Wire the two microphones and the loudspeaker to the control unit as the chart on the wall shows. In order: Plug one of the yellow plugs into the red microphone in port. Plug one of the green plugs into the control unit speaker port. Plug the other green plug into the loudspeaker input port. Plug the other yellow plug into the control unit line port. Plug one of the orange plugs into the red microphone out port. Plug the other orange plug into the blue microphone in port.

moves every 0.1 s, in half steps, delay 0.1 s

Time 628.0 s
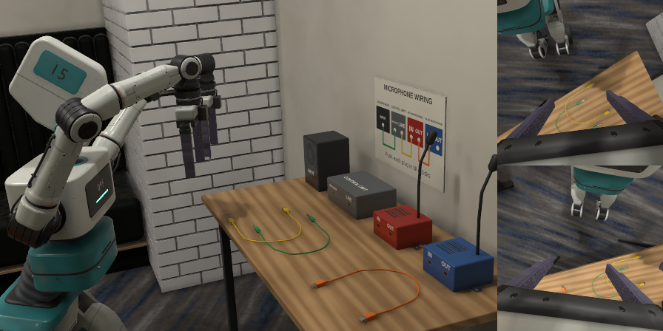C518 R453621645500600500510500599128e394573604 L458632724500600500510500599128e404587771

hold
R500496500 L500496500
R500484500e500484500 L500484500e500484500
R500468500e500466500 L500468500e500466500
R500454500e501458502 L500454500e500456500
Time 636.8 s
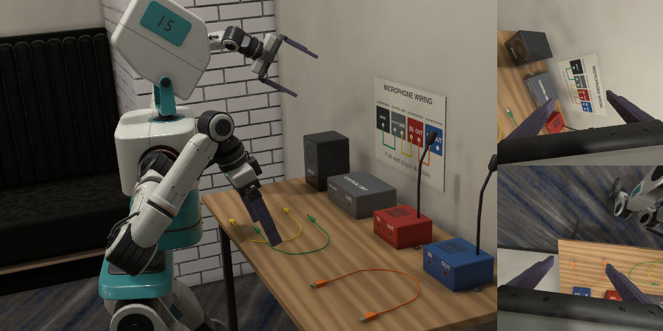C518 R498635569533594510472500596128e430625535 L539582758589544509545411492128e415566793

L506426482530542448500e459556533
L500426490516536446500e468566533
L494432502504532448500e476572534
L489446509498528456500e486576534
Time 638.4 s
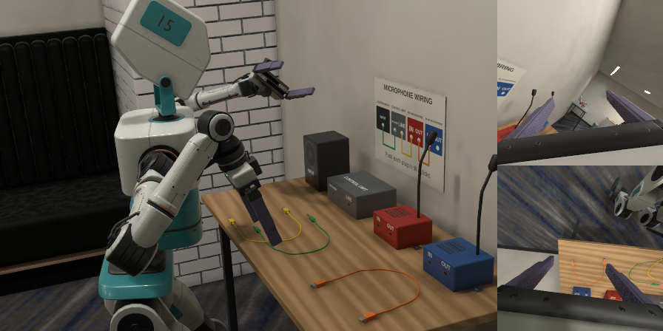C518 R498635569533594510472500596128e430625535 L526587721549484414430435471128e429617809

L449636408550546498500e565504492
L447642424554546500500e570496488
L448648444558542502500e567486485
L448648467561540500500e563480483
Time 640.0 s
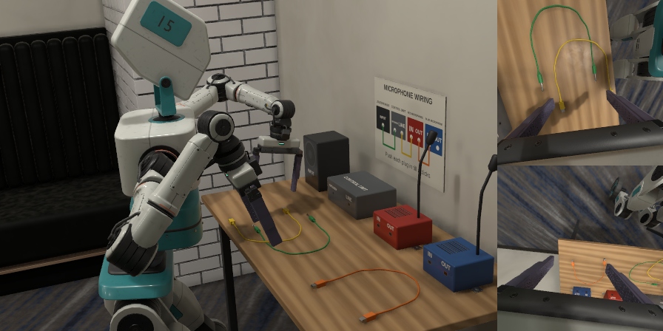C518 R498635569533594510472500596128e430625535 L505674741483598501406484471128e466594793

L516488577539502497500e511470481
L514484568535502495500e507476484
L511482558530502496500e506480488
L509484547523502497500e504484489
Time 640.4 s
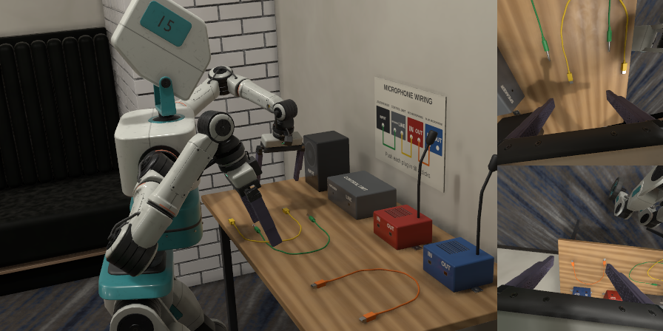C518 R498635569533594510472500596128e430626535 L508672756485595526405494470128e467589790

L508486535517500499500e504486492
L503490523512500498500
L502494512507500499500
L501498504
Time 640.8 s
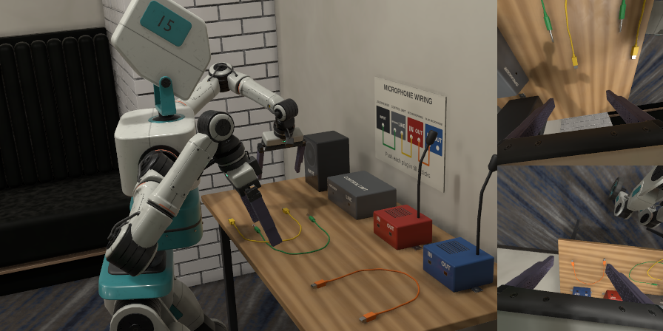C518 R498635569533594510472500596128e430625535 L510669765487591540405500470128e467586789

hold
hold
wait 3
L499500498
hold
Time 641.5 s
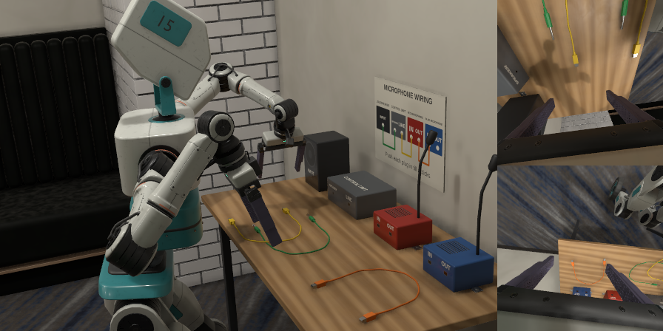C518 R498635569533594510472500596128e430625535 L510669765487591540405500470128e468586789

hold
L500502497500500500474
L507514477
L515526455500500500460
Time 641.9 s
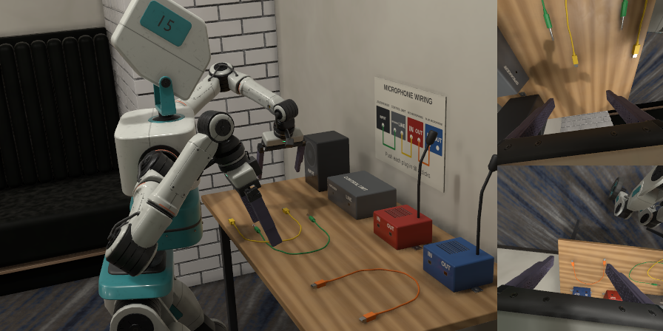C518 R498635569533594510472500596128e430625535 L510669764487591540405500470128e468586788

L523536436502500499460
L525544429500500497460
L521554437499500498460
L517558453499500498471e540522457
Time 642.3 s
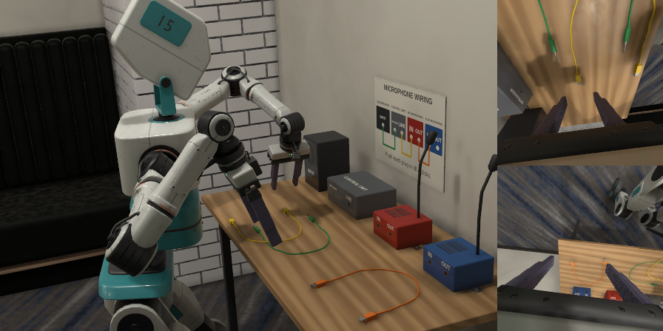C518 R498635569533594510472500596128e430625535 L515678750487590541405500470055e479589779

L507552477
L501540494
L500526503
L501512502
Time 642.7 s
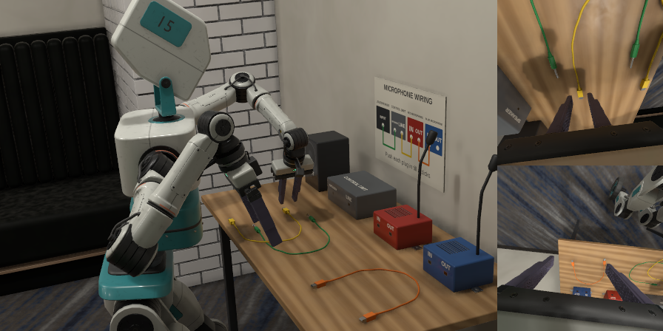C518 R498635569533594510472500596128e430626535 L516689746488590541405501469036e485594773

hold
hold
hold
L496524511498500501492
L492546519500498503491
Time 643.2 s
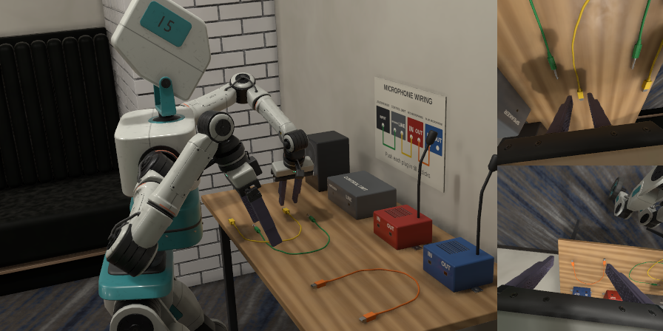C518 R498635569533594510472500596128e430626535 L516689746488591540405501470036e485595774

L492548522
L495534517
L498518510
L500508503
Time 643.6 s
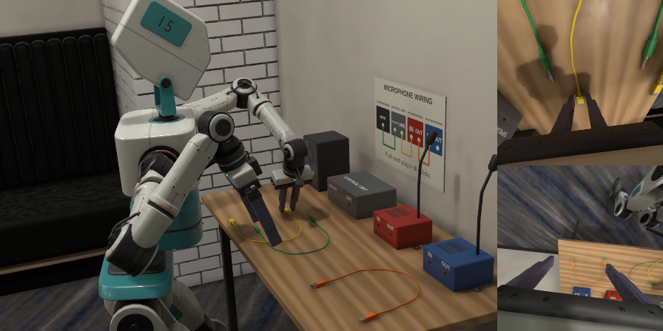C518 R498635569533594510472500596128e430626535 L515698750486590540405499469027e485599775

hold
hold
L499500498499500498472
hold
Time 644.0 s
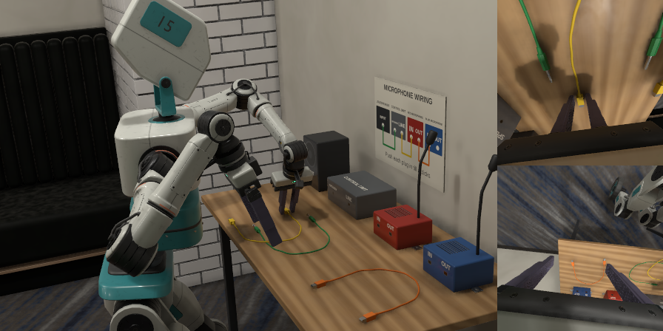C518 R498635569533594510472500596128e430626535 L515699750486591540405500469027e485600775

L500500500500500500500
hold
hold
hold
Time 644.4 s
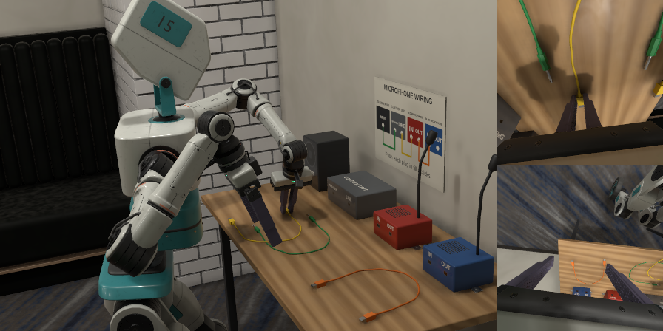C518 R498635569533594510472500596128e430626535 L515699750487591540405500469015e485600775

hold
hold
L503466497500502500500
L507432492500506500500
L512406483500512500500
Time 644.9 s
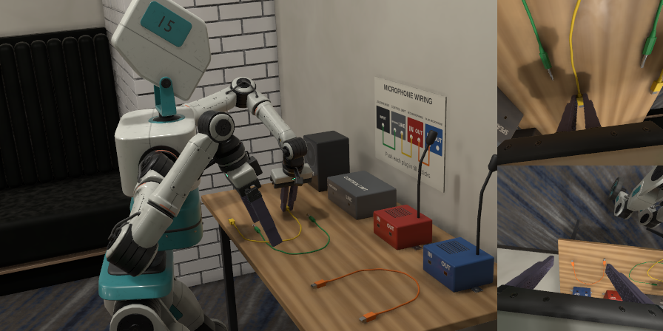C518 R498635569533594510472500596128e430626535 L515694750487591540405500470015e485598776

L517400471501518502500e493446485
L532412451501532502500e505450465
L544434434501544502500
L548462426500548500500
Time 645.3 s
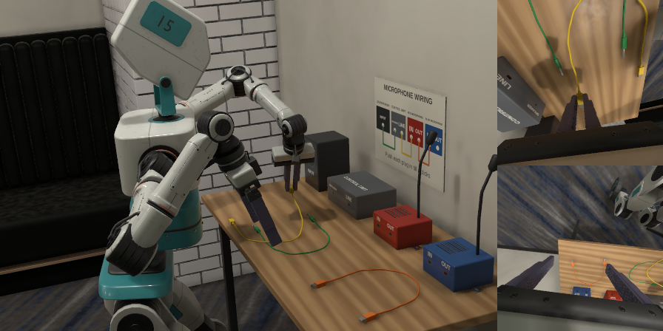C518 R498635569533594510472500596128e430626535 L522673739497591542400499494014e484586769

L550486424500550500500
L550502424500552500500
L550510422500552500500
L550516422499550498500
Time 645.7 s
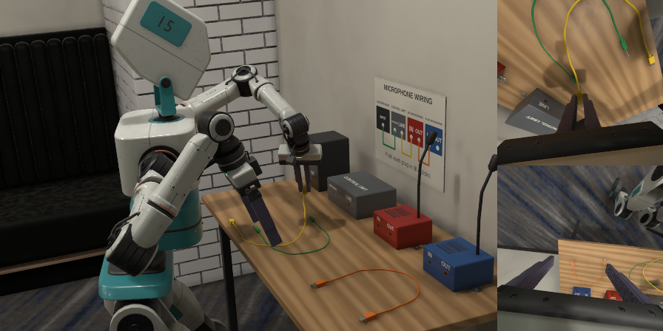C518 R498635569533594510472500596128e430626535 L532672723512591541405499532014e490587758

L551518423499550498500
L551522423499552498500
L551524423499552498500e516514456
L552526425499552498500
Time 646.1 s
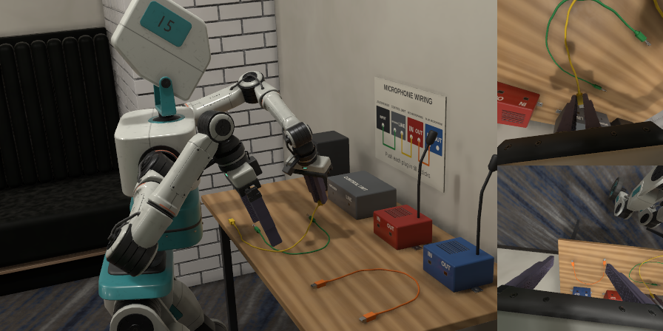C518 R498635569533594509472500596128e430626535 L542676708525591534421499561014e494590750

L556530427499552498500
L559538427500550500500
L566542432500548500500
L570540449499542498500
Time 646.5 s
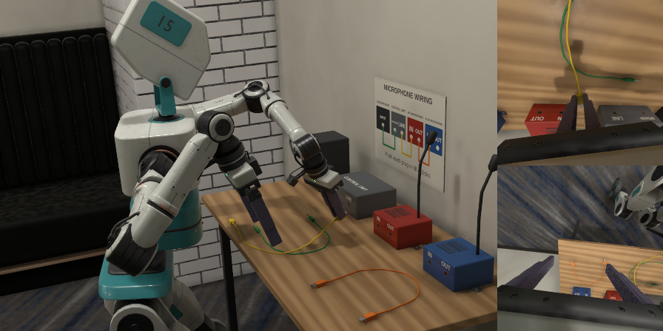C518 R498635569533594509472500596128e430626535 L555683691536591522450499586014e497595740

L570534469499532498500
L561524490499518498500
L544514501499508498500
L525506506
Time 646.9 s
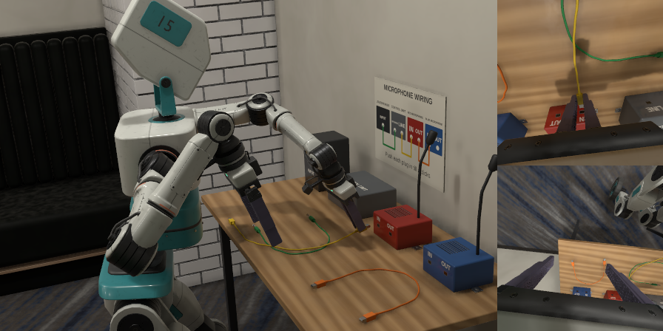C518 R498635569533594510472500596128e430626535 L569690686540591514469499595014e500605733

L510502502
hold
hold
hold
L507502502500496503500
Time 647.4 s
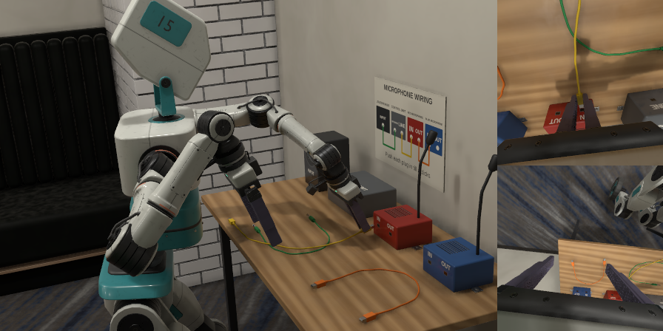C518 R498635569533594510472500596128e430626535 L571690686540591514469500595014e500606733

L512502503498494507500
L514502504
L514500504
L512500503
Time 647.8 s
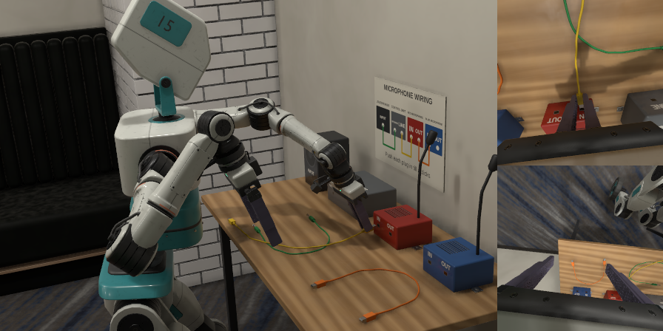C518 R498635569533594510472500596128e430626535 L573691686537592514466499594014e500608731

L510500502
L511500504
L514500504
L518498506500500497500
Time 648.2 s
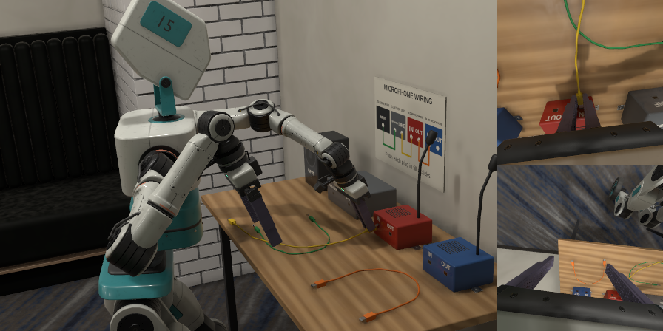C518 R498635569533594510472500596128e430626535 L575691687536592514466499594014e500609730

L525498508501500494500
L532498511501500492500
L538498513502500490500
L540498514502500490500
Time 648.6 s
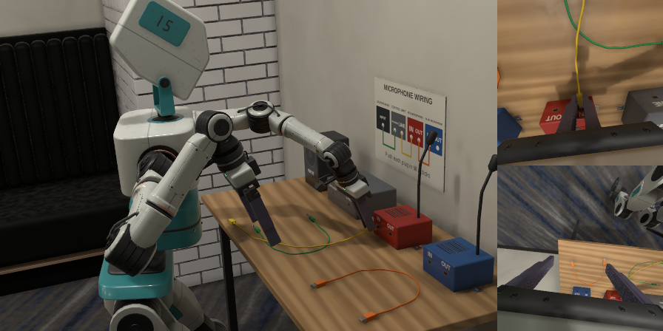C518 R497635569533594510472500596128e430626535 L576691687536592514466499594015e500610728

L544496516503502488500
L544498516502502486500
hold
hold
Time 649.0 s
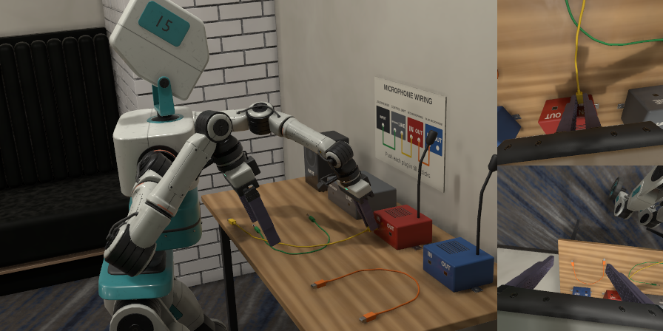C518 R497635569533594510472500596128e430626535 L576691688536592514466499594015e500610728

L544496516503502485500
L549496517
hold
hold
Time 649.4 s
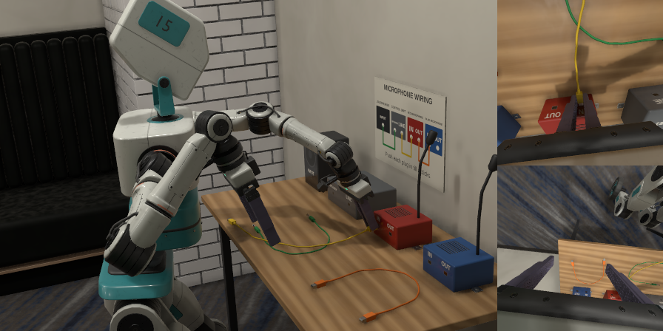C518 R497635569534594510472500596128e430626535 L577691688536592515466499594015e500610727

hold
L549496517502502483500
L552496517503500482500
hold
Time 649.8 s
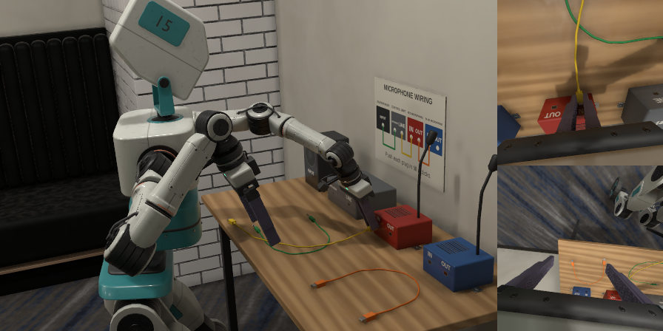C518 R497635569534594510472500596128e430626535 L577691688537592515466498594015e500611727

L545496515
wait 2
L542496515500500487500
L547496517502500486500
L548496515
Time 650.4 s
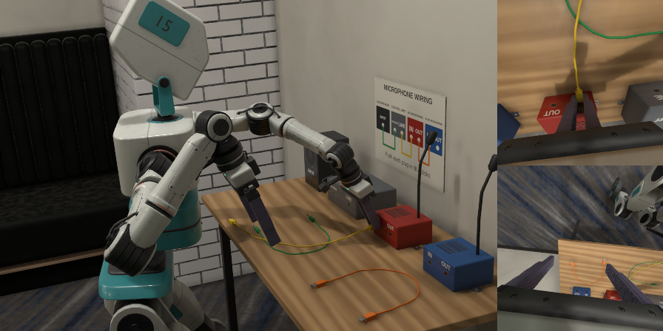C518 R497635569534594510472500596128e430626535 L579690688539591515467498594015e500611727

hold
hold
L521500507498498494500
L497502500496498501500
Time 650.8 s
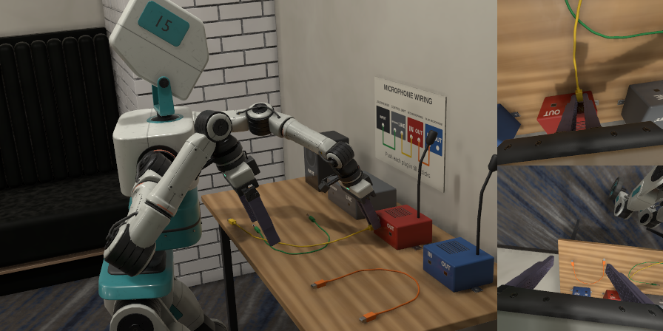C518 R497635569534594510472500596128e430626535 L579690688538591515467498594015e500611727

L493502498496498501500
L493502498
hold
hold
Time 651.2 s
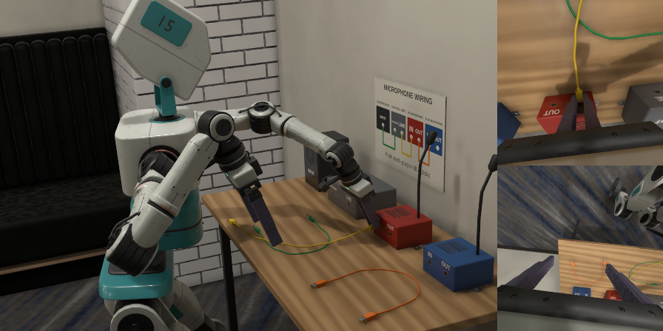C518 R498635569533594510472500596128e430626535 L579690689538591514466500594014e500610729

L496502498500500503509
L497502500
hold
hold
L494502499500500500509
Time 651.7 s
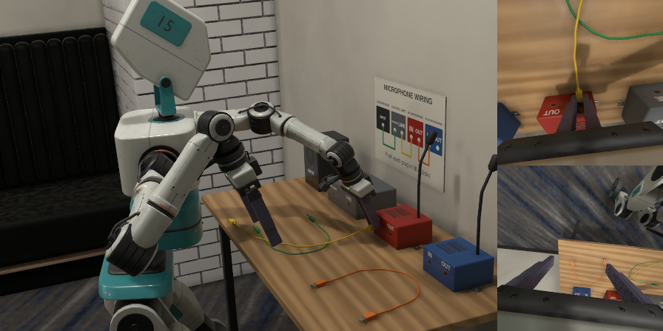C518 R498635569533594510472500596128e430626535 L579690689538592514466500594015e500610729

L490502498
L488502497500500500509
L485502497500500500509
L485500497
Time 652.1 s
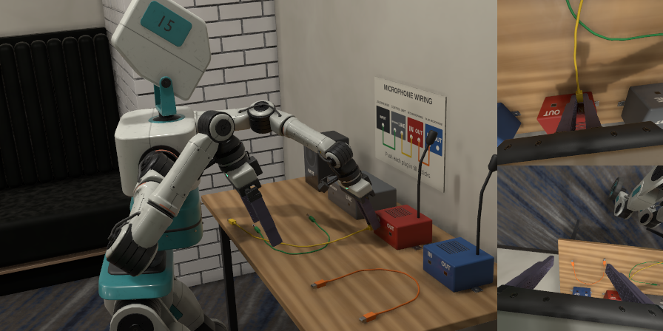C518 R498635569533594510472500596128e430626535 L578690688539591514466500594016e500609730

L488500497
hold
L494500499
hold
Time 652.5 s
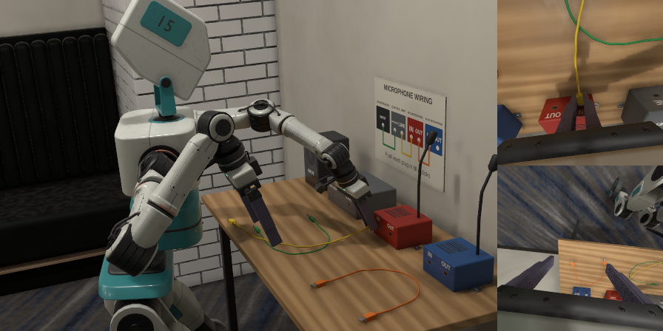C518 R498635569533594510472500596128e430626535 L576691688539591514466500594016e500609731

hold
L497500500500500500510
L497502500500500500505
L492504499
L483506495
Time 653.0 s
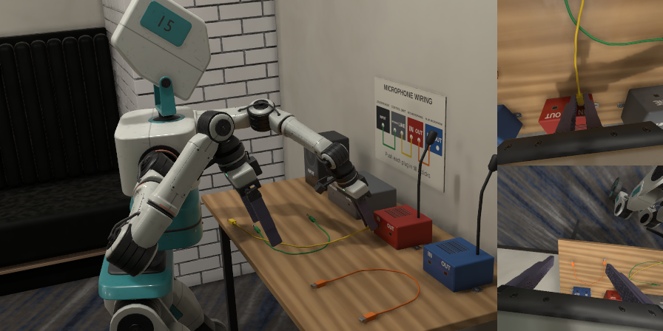C518 R498635569533594510472500596128e430626535 L576691688539591514466500594025e500609731

L479504493500502500500
L478506492
L483504495500502500500
L489504496
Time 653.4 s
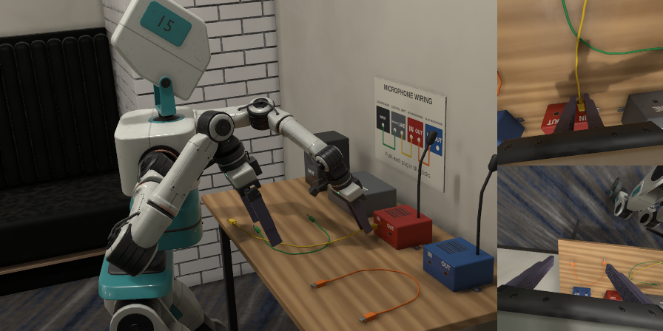C518 R498635569533594510472500596128e430626535 L571692686540591513468500595021e500607733

hold
hold
L499500498500500500495
hold
hold
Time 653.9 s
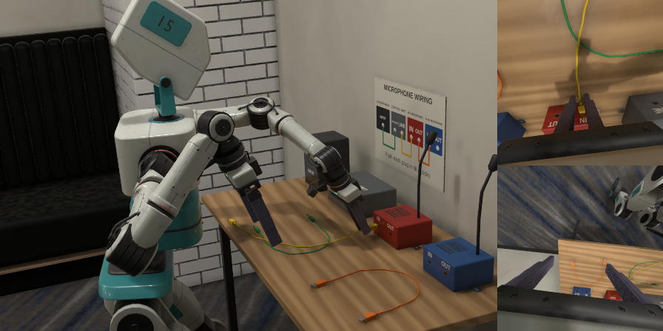C518 R498635569533594510472500596128e430626535 L570693686540591513468500595021e500607733

hold
L500500500500500500495
hold
L500500500500500500497
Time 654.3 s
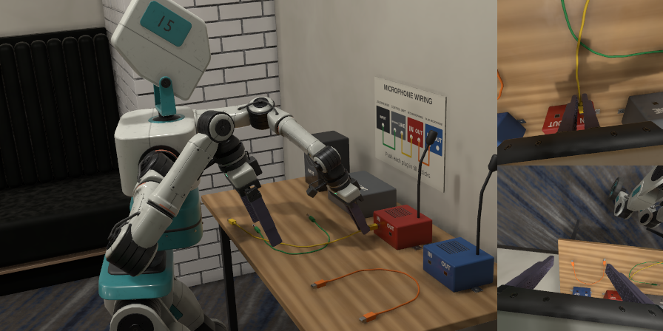C518 R498635569533594510472500596128e430626535 L570692686540591513468500595012e500607733

hold
L500500500500500500497
hold
hold
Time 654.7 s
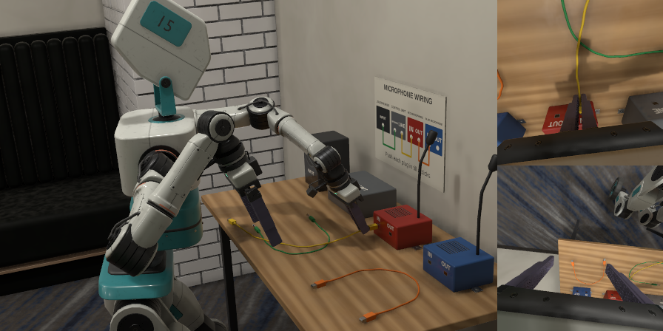C518 R498635569533594510472500596128e430626535 L570692686540591513468500595006e500607733

hold
L504500502
L508498504500500497500
L512498506
L516496507502500496500
L520494509502500493500
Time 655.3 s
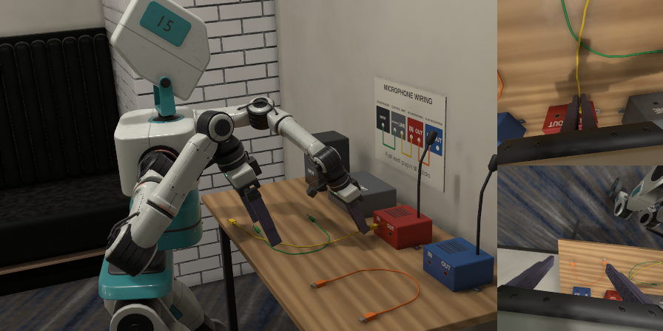C518 R498635569533594510472500596128e430626535 L571692686540591513468500595006e500607733

L524494511
hold
hold
hold
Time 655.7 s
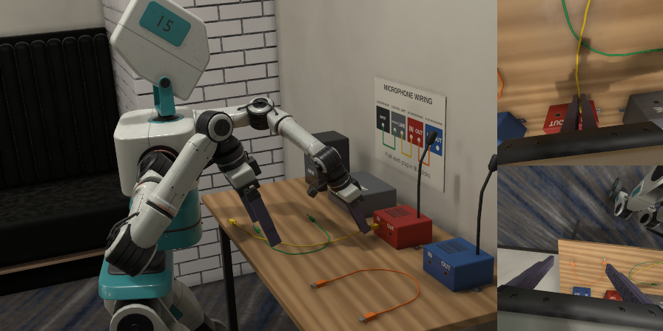C518 R497635569533594510472500596128e430626535 L571692685540591513468500595006e500608732

L524494517502500493500
L526494523502500490500
L530494525
L529494523504498492500
hold
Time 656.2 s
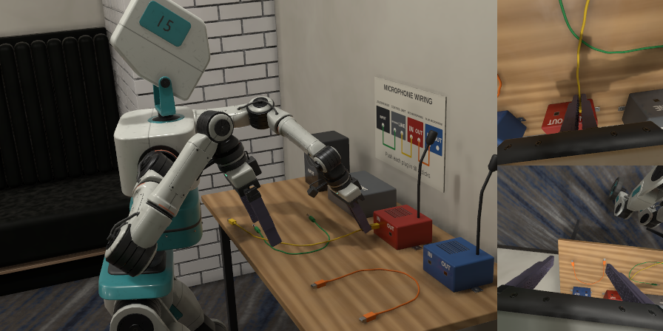C518 R498635569533594510472500596128e430626535 L572692686542590513469501595007e500607734

hold
L514496512502498496500
L504498505500498500500
L497500500500498503500
L493500498
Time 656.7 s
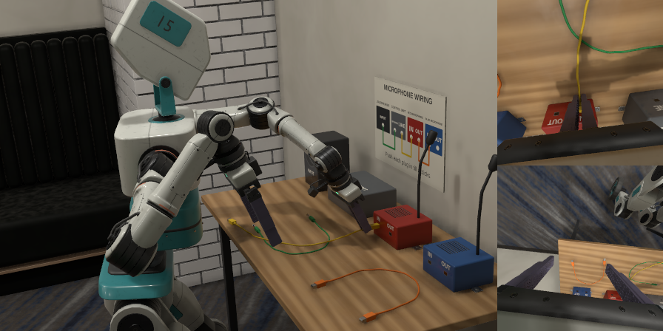C518 R498635569533594510472500596128e430626535 L572692686541590513469501595007e500608733

L493500498501498502500
L493500498
L493500498500500500500
hold
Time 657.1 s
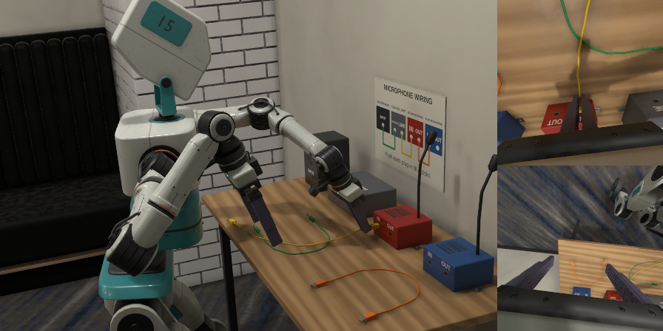C518 R498635569533594510472500596128e430626535 L572692686540591513468500595007e500608733

hold
L500500500500500500500
hold
hold
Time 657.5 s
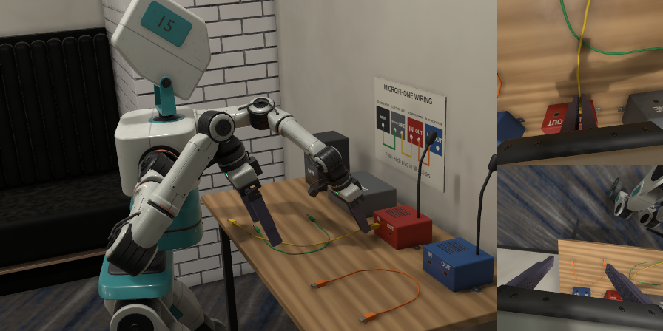C518 R498635569533594510472500596128e430626535 L572692686541590513468501595006e500608733

hold
L500500500500500500527
hold
hold
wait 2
